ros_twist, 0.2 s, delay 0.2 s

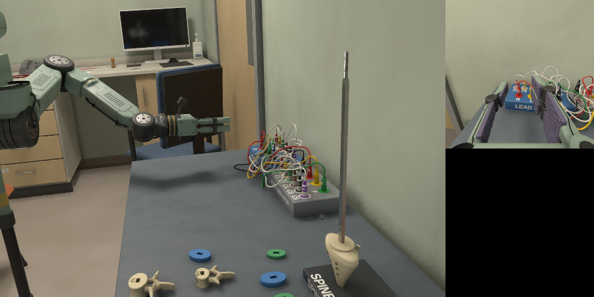R 787 183 905, 99 12 -7, 13 -99 2, 44. Base. Camera 608 -1082 1221, 13 94 -30, 99 -16 -6

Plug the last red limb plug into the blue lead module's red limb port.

twist: {linear: {x: -0.024, y: -0.001, z: 0.016}, angular: {x: 0.00, y: 0.00, z: 0.00}}
gripper: {position: 0.049}
cmd_vel: {linear: {x: 0.000, y: 0.000}, angular: {z: 0.00}}
